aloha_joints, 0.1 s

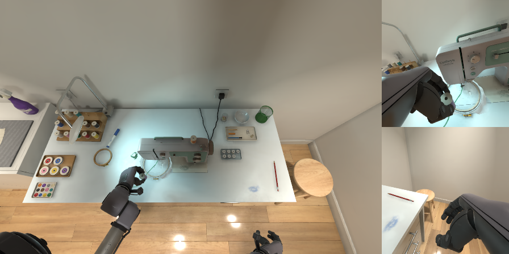R joints -39 15 119 151 58 -71, 251 -314 890, 41 10 -91, 23 -97 -1, 33, tips 15 22 124, 23 71 126, 5 70 125, -11 40 66, -27 38 59. L joints -40 1 114 -21 -37 62, 264 300 912, 21 -23 -95, -75 -67 0, 21, tips 15 -28 124, 22 -64 125, 5 -64 125, -12 -43 56, -28 -40 51. Torso joints 724. Base. Head 22 63. Camera 219 23 1737, 42 17 -89, 38 -93 0
[-0.706, 0.025, 1.996, -0.364, -0.644, 1.076, 0.22, 0.015, -0.028, 0.124, 0.022, -0.064, 0.125, 0.005, -0.064, 0.125, -0.012, -0.043, 0.056, -0.028, -0.040, 0.051, -0.687, 0.262, 2.075, 2.632, 1.016, -1.247, 0.35, 0.015, 0.022, 0.124, 0.023, 0.071, 0.126, 0.005, 0.070, 0.125, -0.011, 0.040, 0.066, -0.027, 0.038, 0.059, 0.724, 0.000, 0.000, 0.000, 0.385, 1.100]

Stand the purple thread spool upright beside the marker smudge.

[-0.705, 0.022, 1.995, -0.366, -0.644, 1.074, 0.06, 0.017, -0.041, 0.121, 0.022, -0.058, 0.123, 0.005, -0.057, 0.122, -0.012, -0.043, 0.056, -0.028, -0.040, 0.051, -0.686, 0.265, 2.076, 2.636, 1.017, -1.247, 0.35, 0.015, 0.022, 0.124, 0.023, 0.071, 0.126, 0.005, 0.070, 0.125, -0.011, 0.040, 0.066, -0.027, 0.038, 0.059, 0.724, 0.022, -0.061, -0.005, 0.384, 1.100]
